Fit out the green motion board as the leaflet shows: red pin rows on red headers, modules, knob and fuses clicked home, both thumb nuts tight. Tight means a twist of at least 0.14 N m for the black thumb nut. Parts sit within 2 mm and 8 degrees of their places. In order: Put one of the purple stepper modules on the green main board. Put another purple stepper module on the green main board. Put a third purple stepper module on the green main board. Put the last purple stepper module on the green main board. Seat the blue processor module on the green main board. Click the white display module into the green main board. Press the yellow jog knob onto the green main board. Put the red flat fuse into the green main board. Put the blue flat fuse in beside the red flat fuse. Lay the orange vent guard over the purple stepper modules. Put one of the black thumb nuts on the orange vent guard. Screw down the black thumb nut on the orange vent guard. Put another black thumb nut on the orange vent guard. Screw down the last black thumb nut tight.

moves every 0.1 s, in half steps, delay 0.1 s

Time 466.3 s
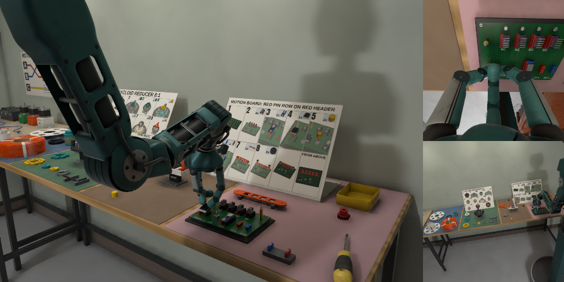C514 R498590454501600501539501408017t500487653i512507654m520488633e464541386

R498532496
R498534496m502499497
Rm499501501
hold
hold
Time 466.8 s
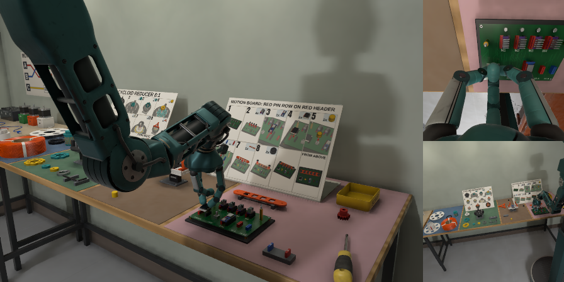C514 R498590454501600502539502408019t500487653i512507653m523487628e464541386

hold
R500536497
hold
R498534496
hold
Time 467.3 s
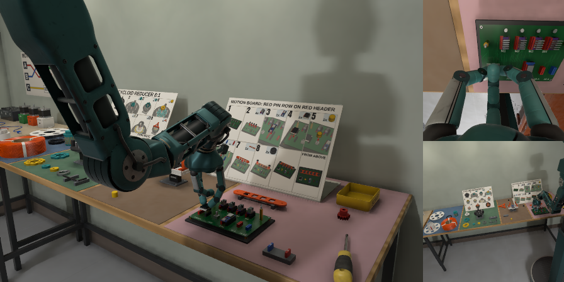C514 R498590454501600503539502408018t500487653i512507654m522487629e464541386

hold
R498524496
R500514497t500534476i459476461
R501512498t500523484i470483474m489506509
Rt500499496i495497493m468519520
R500512497t500481500i514508499m456525521
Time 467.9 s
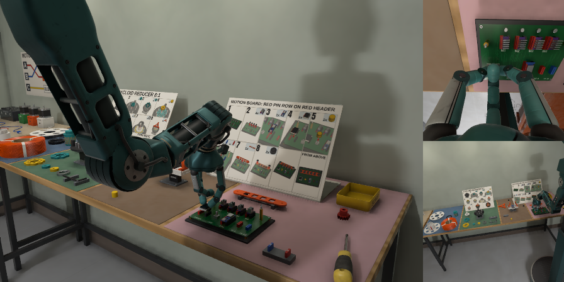C514 R498590454500600501539501408017t500487653i512507654m520488631e464541386

Rt500478501i518511500m463522514
Rt500477502i519511502m474515506
Rt500491500i512507501m486508502
Rt500499500i503502500
R500498500t500503500
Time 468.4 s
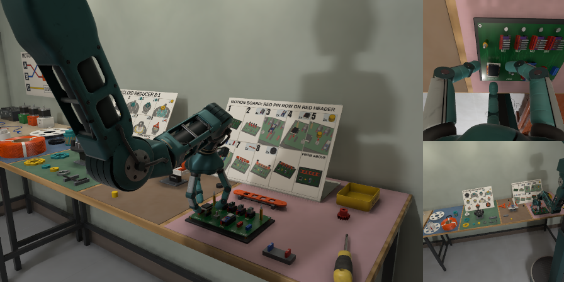C514 R498591454500600500539500408052t500463652i530517652m473515652e464541386

R500482500i498499500
R500470500
R500478500
R500492500
hold
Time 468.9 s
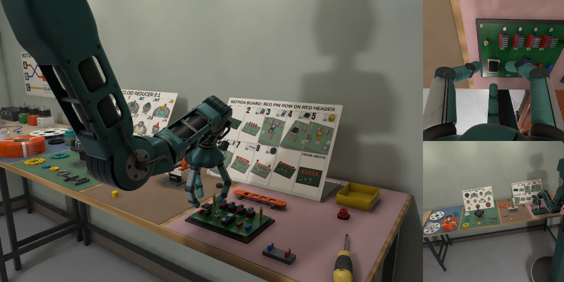C514 R498587454500600500539500408051t500466652i529517652m471517652e464540386

hold
R500502500500506500500t500502500i499499500m501499500
R500504503500510500500t500503499i496498499m504498499
R500516503499510502500t500502500i499499500m502499500
R500526503500508500500t500503499i497498499m504498499
